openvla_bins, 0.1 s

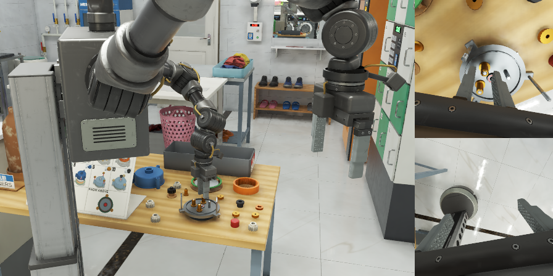R 221 33 699, -1 94 33, 26 32 -91, 110. L -15 207 1514, -1 94 33, 51 29 -81, 28. Base. Camera 765, 1 -94 -33

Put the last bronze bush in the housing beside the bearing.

128 128 128 128 128 128 255 122 120 136 128 128 128 64 128 128 128
